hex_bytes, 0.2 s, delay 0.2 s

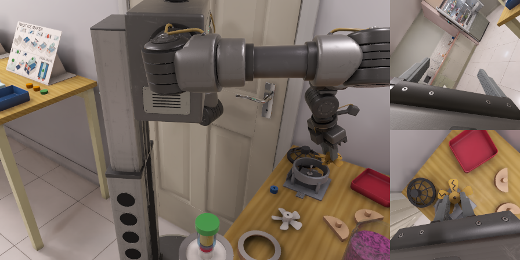R 422 552 807, 38 92 14, 36 0 -93, 24. L -357 467 1150, -90 2 -43, -13 94 31, 110. Base. Camera 679, 1 51 86, 100 -1 0

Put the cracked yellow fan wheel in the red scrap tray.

9969129967BE80987CD4F800800800800800800000800800800
